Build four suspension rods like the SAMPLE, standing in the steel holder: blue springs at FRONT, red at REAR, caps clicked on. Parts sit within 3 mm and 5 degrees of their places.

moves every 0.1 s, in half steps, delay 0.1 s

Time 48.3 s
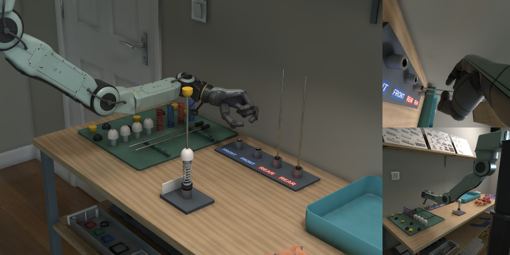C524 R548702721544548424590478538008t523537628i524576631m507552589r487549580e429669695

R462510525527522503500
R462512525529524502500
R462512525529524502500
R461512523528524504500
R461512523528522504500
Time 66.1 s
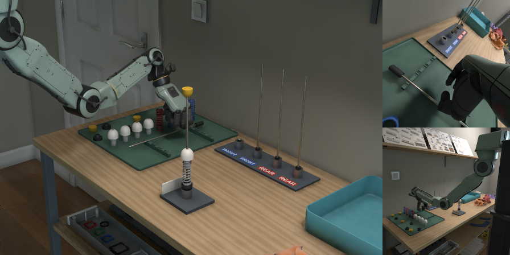C524 R488721759495599514571513431007t522537628i524575631m508553590r487548580e414675703

R478514519522516503500
R486510515516512501500
R491506506510506499500
R496502502504502501500
hold
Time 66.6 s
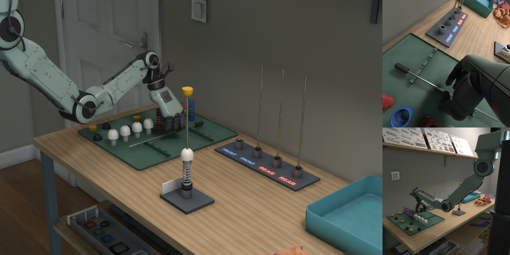C524 R483724763497595529562525426007t522537628i524575631m508553590r487548580e411678700

hold
R500500500
hold
hold
R500498500
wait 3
R500506500
R500516500
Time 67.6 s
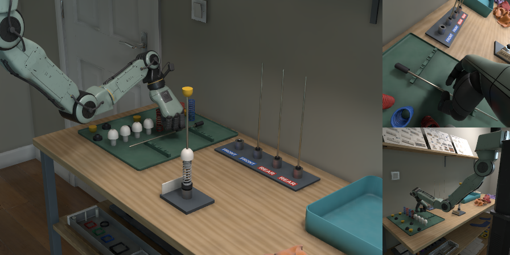C524 R483724763496595530562525426007t522537628i524575631m508553590r487548580e411678700

R501526498
R501532498
R501528498
R500518500
R498508499
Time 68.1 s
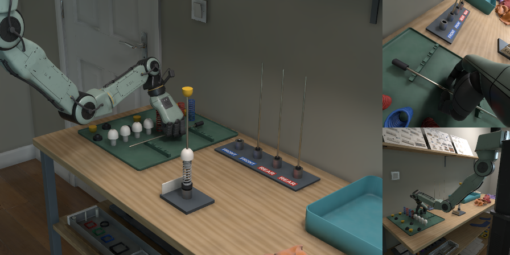C524 R484730763496595529562525426007t522537628i524575631m508553590r487548580e411679699

hold
R500500500
hold
Rt500501501i500498500
Rt500504500i501495500
Rt500504500
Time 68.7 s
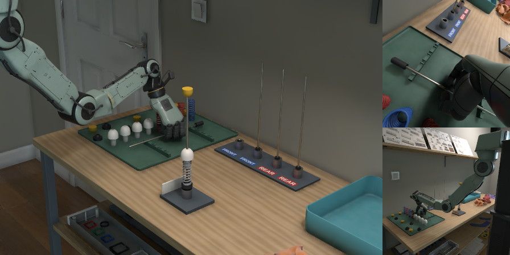C524 R483732763496595529562525426006t522538629i524574631m508553590r487548580e411679699

Rt500504500i501495500
Ri500495500
Rt500503500i500495500
Rt500503500i500495500
Rt500504500
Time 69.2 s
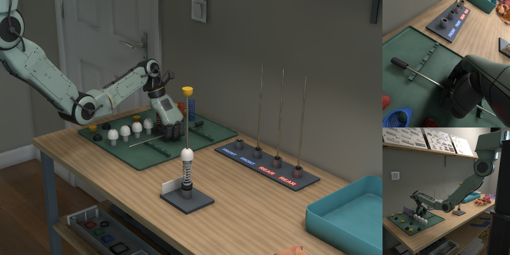C524 R483732763496595530562525426000t522543629i525566631m508553590r487548580e411679699

Rt500500499i500499499
Rt501507496i502493495m500500498r500500498
Rt502514491i503486490m500499496r500500496
Rt503519489i504482488
Ri503484489m500500496r500500496
R500494500i503483489m500500496r500500497
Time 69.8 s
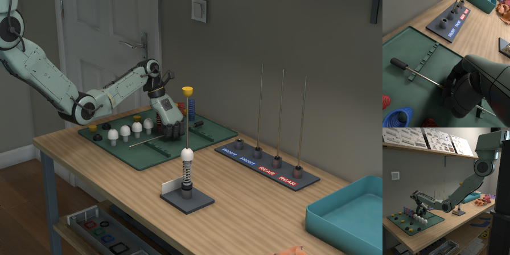C524 R483731763496595530562525426000t523546627i526563629m508552586r487548576e411679699

R500486500t503518490m500500496r500500497
R500474500m500500496r500501497
R500468500
R500472500t503518489m500500496r500501497
R500480500
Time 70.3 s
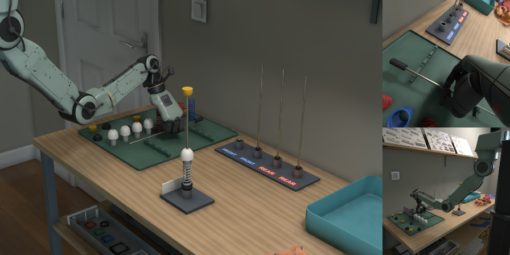C524 R483727763496595530562525426000t522546628i526563630m508552580r487549571e411679699

Rm500501497r500501497
hold
hold
R509488497497498501500m500501499r500501499
R520476491493494500500
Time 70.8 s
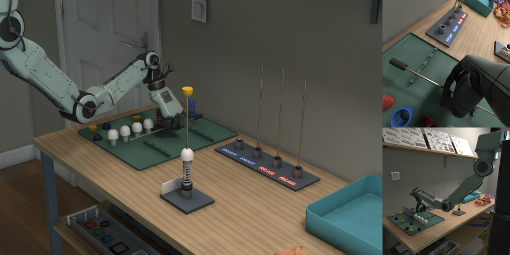C524 R483724763496596529562525426000t522546628i526563630m508553576r487550568e411678700

R536460485487488498500
R549446480479482499500
R559436479475480498500
R560436477472478496500
R556440479472478496500
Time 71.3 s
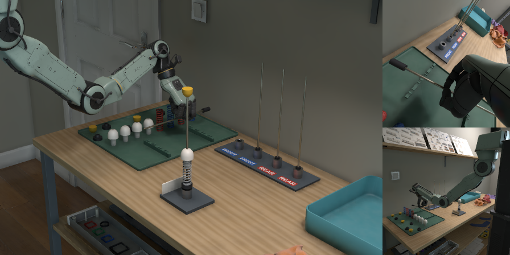C524 R495712759494599514571514431000t522546628i526563630m508554576r487551567e419670704

R553446482471478498500
R548452481471476498500
R544458483472476496500
R542464487473478497500
R539468487473478497500
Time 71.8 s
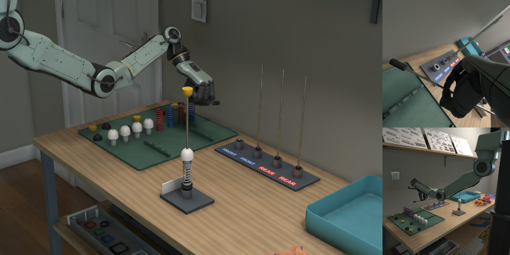C524 R509698752497599485585494448000t522546628i526563630m508554576r487551567e426659710

R535472487472476496500
R532476487472476496500
R530480491473476497500
R530482491473476497500
R527486491472478496500
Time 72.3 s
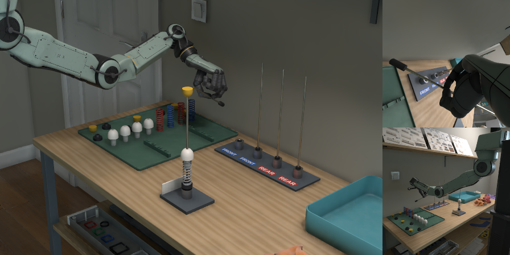C524 R520690748506591459594482472000t522546628i526563630m508554576r487551567e429653713

R523490491472478496500
R522492493473476497500
R522494493473476497500
R520494491473476497500
R520496491473476497500
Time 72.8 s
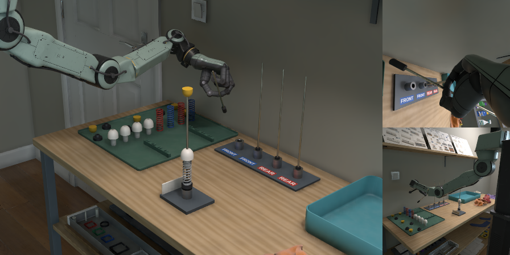C524 R527687745520576439597475500000t522546628i526563630m508554576r487551567e429654712

R520498491472476496500
R518498490472476496500
R518498490473478497500
R518498490473478497500
R519496489471476498500
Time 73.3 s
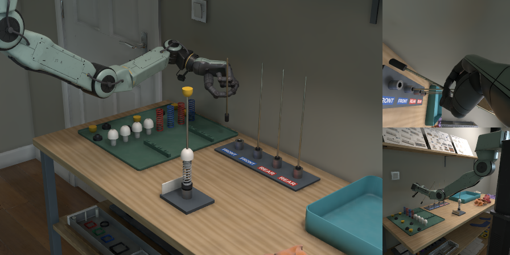C524 R534685742537557427593476528000t522546628i526563630m508554576r487551567e426660709

R519498489471476498500
R519498489473476497500
R519498489473476497500
R519498489472476499500
R518496488473478497500
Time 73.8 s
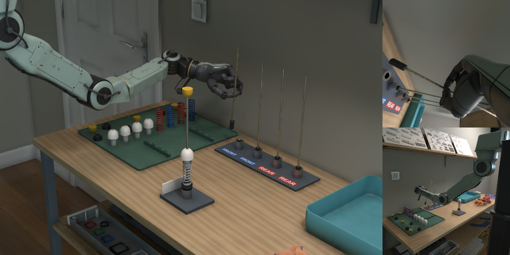C524 R540683739555535425583485554000t522546628i526563630m508554576r487551567e424668702

R518496488474478495500
R515498488476480496500
R510498492484486499500
R508498495491492499500
R504500498496496499500
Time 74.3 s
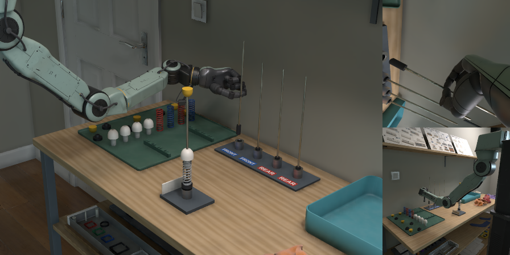C524 R545682736570517430571497570000t522546628i526563630m508554576r487551567e422675696

hold
hold
R499508502501500498500
R499518502
R499522502499500497500
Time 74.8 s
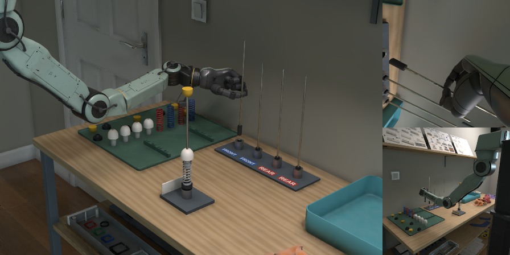C524 R546682736571516431570498572000t522546628i526563630m508554576r487551567e422675695

R499520502
R499518502
R498516499t504519489
R498516499
R500514500
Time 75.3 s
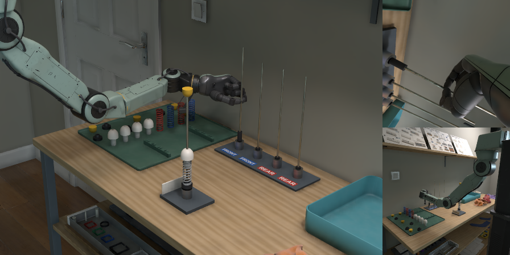C524 R545688737571514431570497572000t522546628i526563630m508554576r487551567e421676695

hold
R500500500
hold
hold
R500512500
R500524500
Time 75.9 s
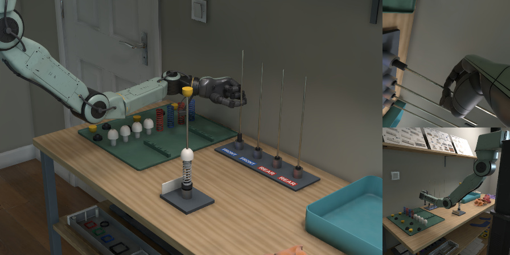C524 R545690737571515431570497572000t522546628i526563630m508554576r487551567e421676695

R500524500
R500518500
hold
R500502500
hold
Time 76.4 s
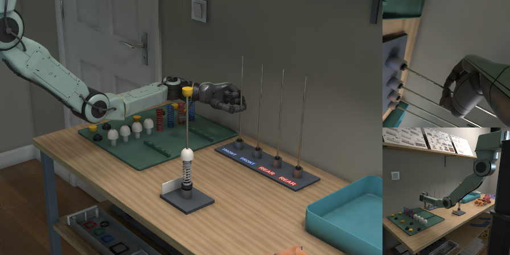C524 R545695737571514431570497572000t522546628i526563630m508554576r487551567e421675695

hold
Rt503514492i502487491
Rt501505498i501495498
Rt500499500i499500500
Ri500501500
Rt500499500i500501500
Rt500499500i500502500
Rt500497500i499503500
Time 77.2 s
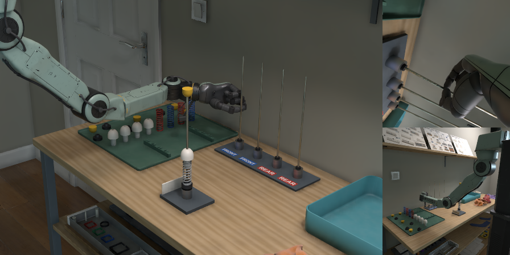C524 R545695737571515431570497572000t522545628i526564630m508554576r487551567e421675695

Rt500493500i499508500m500499504r500499504
Rt500493500i499509500m500498508r500498506
Ri499507500m500498509r500499506
Rt500499500m500500507r500499507
Rm499501506r500499506
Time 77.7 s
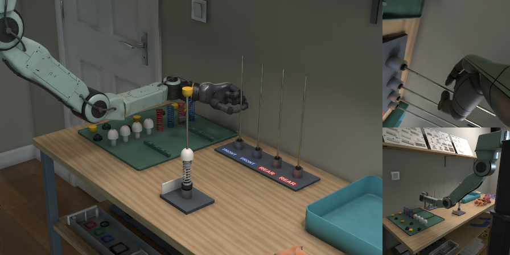C524 R545695737571515431570498572006t522537628i524574630m508552583r487550573e421675695

Rr500499505
hold
Rm500500501
hold
hold
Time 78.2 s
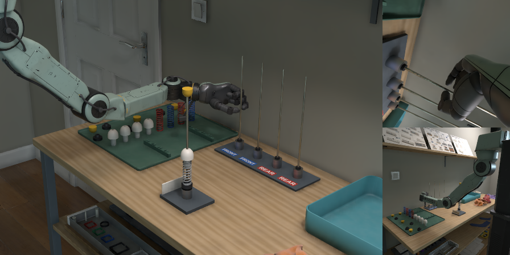C524 R545695737571515431570498572007t522538628i524575630m508553589r487548579e421675695

hold
R492500509t500496501i499504500
R479500522t500493501i499507500
R458500539504502501500t500490500i498510500
R442502553509502504500t500491501i499509500
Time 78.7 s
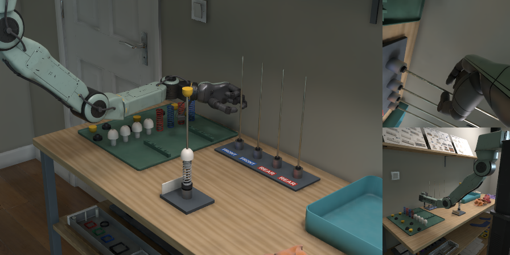C524 R543695739571515431570497572012t522534629i523579630m508553589r487548579e420675696

R431504562518504509500t500494500
R428506563526508512500i500502500
R426506562532510514500
R427510560532508516500
R426510559532508516500
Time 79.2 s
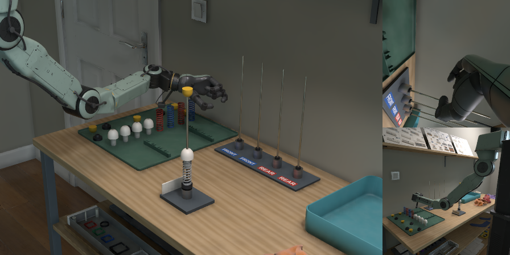C524 R524697755566534433574490567026t522525629i522587631m508553589r487548580e413675703

R426508559531510515500
R428508558531510515500
R431510558533508515500
R438510555533508515500
R443510551532508516500
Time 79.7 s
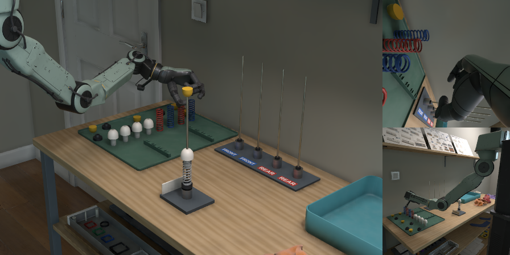C524 R503702772554562443580482557026t522525629i522587631m508553589r487548579e406674709

R448512550532508516500
R452514548532508516500
R456516545532508516500
R463516543532508516500
R468516541533508515500
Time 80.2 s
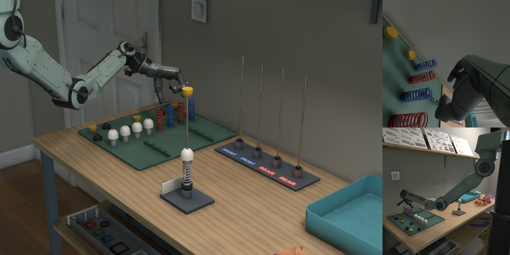C524 R487706786539584463587479544026t522525629i522587631m508553589r487548579e403672713

R471518541533508515500
R472520539531508515500
R476520537531508515500
R481520536533508515500
R484522535533508515500
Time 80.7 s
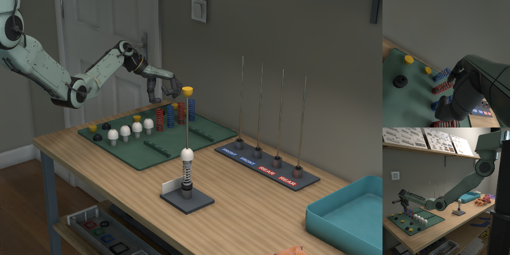C524 R478712798523597488593481531026t522525629i522587631m508553589r487548579e402671714

R485522533533508515500
R486524532533506515500
R489526531533506515500
R492526531533508515500
R495526530533508515500
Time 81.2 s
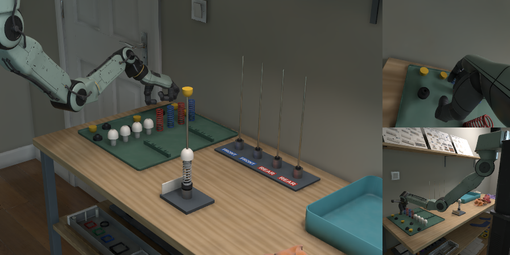C524 R473719809509598518598488519026t522525629i522587631m508553589r487548580e402673712

R498526529533508515500
R498524525530506512500
R497522522526506512500
R496518517521504509500
R498510511513502506500
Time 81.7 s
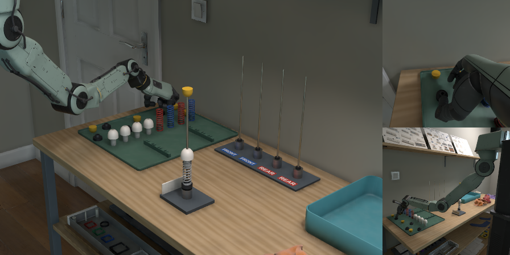C524 R471725818498589545600498509026t522525629i522587631m508553589r487548580e403675710

hold
hold
hold
hold
R502506501
R502516501
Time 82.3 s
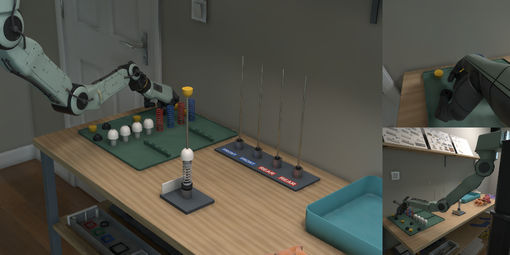C524 R471727820496587550600500508026t522525629i522587631m508553589r487548579e403675709

R503526499
R501530498
R501526498
R500518500501500498500
R500508500
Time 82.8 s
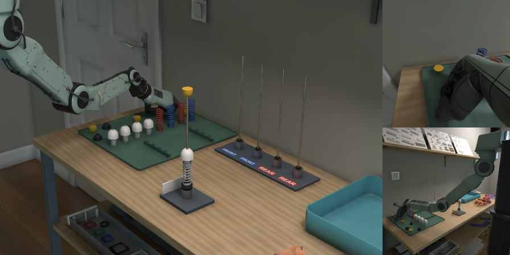C524 R471733820496587550600500508026t522525629i522587631m508553589r487548579e404674710

R500502500
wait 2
Rt500502500i500498500
Rt500505500i500495500
Ri500495500
Rt500504500i501495500
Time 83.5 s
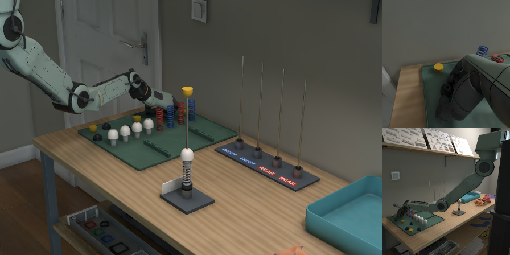C524 R472734820496586550600500508023t522527629i522585631m508553589r487548580e404674710

Ri501495500
Rt500502500i501495500
Rt500502500i500495500
Rt500500499i500499499
Rt500503498i500497498m500500497r500500497
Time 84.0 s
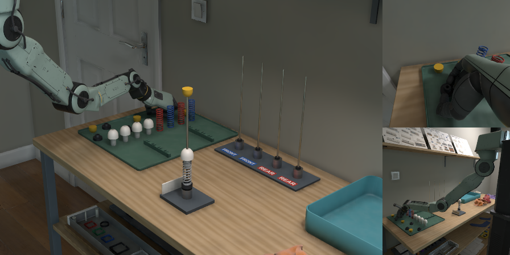C524 R472734820496586550600500508015t522531629i523579631m508553589r487548579e404674710

Rt501506498i501494497m500500496r500500496
R500498500m500500496
R500486500t500506498i501492497m500500496r500500497
R502472497t500507498m500500496r500500497
R506452487500502500500m500500496r500500497
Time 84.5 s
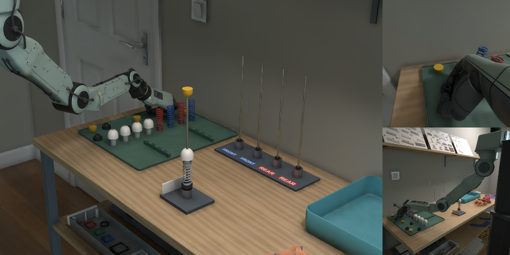C524 R472733820496586550600500508014t523532628i523578630m508553584r487548575e404674710

R511438472500504500500i501492497m500500496r500501497
R521432449500508500500m500500496r500501497
R531434430500510500500
R537436421500512500500m500501497r500501497
R536438419499512502500
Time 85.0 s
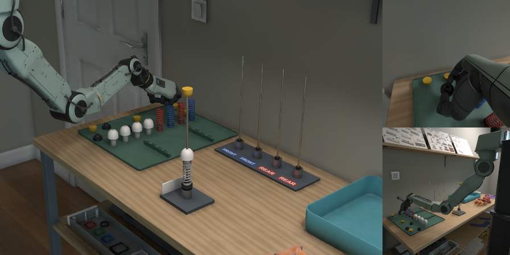C524 R477717809499586551600499503013t522533629i523578630m508553578r487549570e403680702

R535438420499512502500
R537436421500512500500r500502499
R539436423500514500500
R540436424499516502500
R544436426497518501500
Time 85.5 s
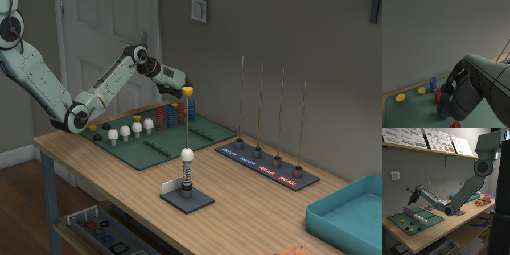C524 R486701789505586551600499492014t522533629i523578630m508554576r487552568e406685694

R547436428498520499500
R549436429500522500500
R552434431499524502500
R554434435499526502500
R558434437500530500500
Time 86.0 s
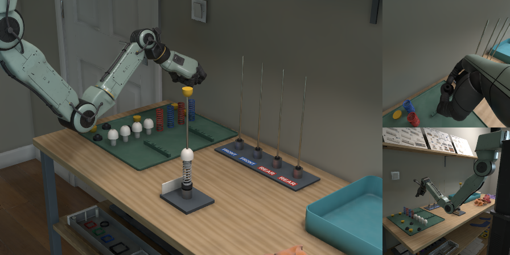C524 R499683769514586549596500473014t522533629i523578630m508554576r487552567e413682692

R559434438498532499500
R560434441497532501500
R563436443499534502500
R565436444500536500500
R567436446500538500500
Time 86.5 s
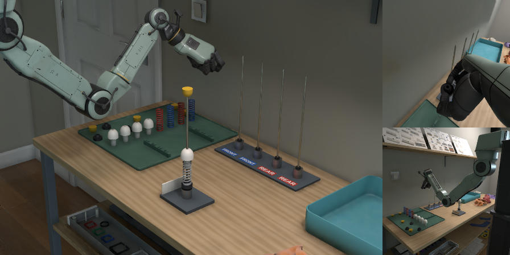C524 R518663751528586542583501444014t522533629i523578630m508554576r487552567e426671697

R564436449500536500500
R559438450498534499500
R552446457498530499500
R537462469500522500500
R522478481500512500500
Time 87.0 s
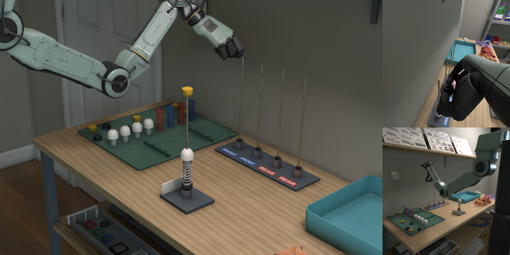C524 R536647736540586531560501420014t522533629i523578630m508554576r487552567e439654701

R510488492498506499500
hold
hold
hold
R510504507
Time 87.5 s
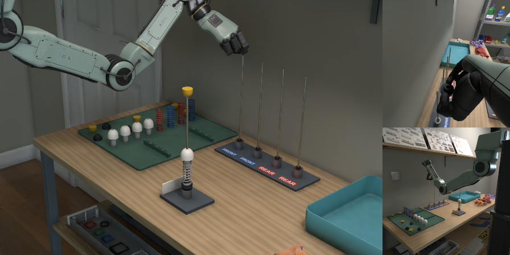C524 R539643734542586528555501417014t522533629i523578630m508554576r487552567e442650701

R521506511
R526508515
R523512515
R513514509
R503514502
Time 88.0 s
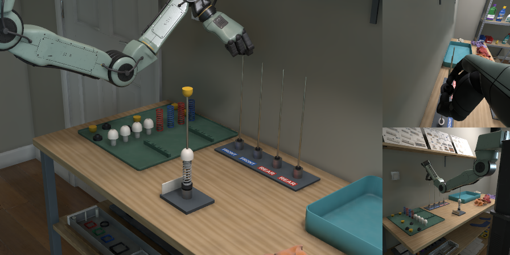C524 R544646737541586528555501417014t522533629i523578630m508554576r487552567e443647702

R500516500
R500520500
R500536500
R500556500
R500580500
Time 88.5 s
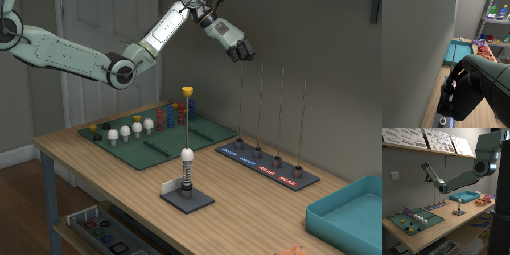C524 R545650738542586529555501417014t522533629i523578630m508554576r487552567e442650701

R500596500
R500604500
R500606500
R498608499
R498608499
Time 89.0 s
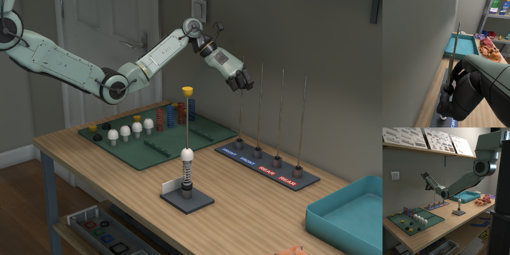C524 R545678738542586528555501417014t522533629i523578630m508554576r487552567e436661697

R500606500
R500604500
R498604499
R500598500502500501500
R500578500
